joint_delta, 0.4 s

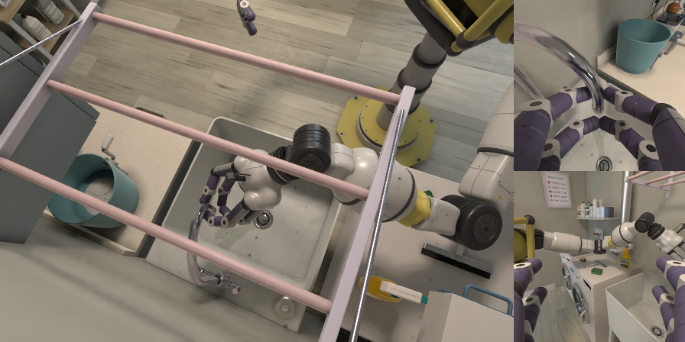R joints 49 31 -18 104 125 -79 50, 598 -118 1223, -22 97 -9, 98 22 0, 202, tips 29 -117 235, 29 116 235, -29 116 235, -29 -116 235. L joints 71 36 -47 92 -138 77 -57, 1012 328 1094, 79 -10 -61, -13 -99 0, 15, tips 29 18 233, 29 -23 235, -29 -10 230, -29 10 230. Torso joints 570. Camera 883 583 1946, -2 -33 -94, -91 39 -12

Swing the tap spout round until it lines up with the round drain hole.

R501500500499501499499500 L468565539550591478420485t500484493i500530487m500516493r500484493
